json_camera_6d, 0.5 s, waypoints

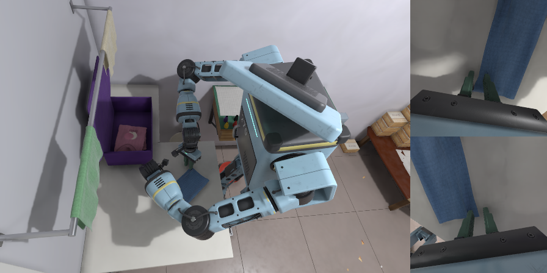R -84 146 1242, -9 74 67, -77 -48 43, 22. L -197 252 1152, 11 56 82, 77 47 -42, 22. Base. Camera 1139, 13 -55 -82
{"right": {"position": [-0.084, 0.146, 1.242], "rotation": [-0.633, 0.477, -0.609, -0.769, -0.476, 0.426], "gripper": 0.022}, "left": {"position": [-0.197, 0.252, 1.152], "rotation": [0.623, -0.685, 0.378, 0.774, 0.471, -0.423], "gripper": 0.022}, "base": [0.000, 0.000, 0.000]}

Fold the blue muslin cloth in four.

{"right": {"position": [-0.089, 0.125, 1.220], "rotation": [-0.620, 0.461, -0.635, -0.768, -0.524, 0.369], "gripper": 0.024}, "left": {"position": [-0.207, 0.236, 1.125], "rotation": [0.631, -0.689, 0.357, 0.772, 0.514, -0.373], "gripper": 0.024}, "base": [0.000, 0.000, 0.000]}
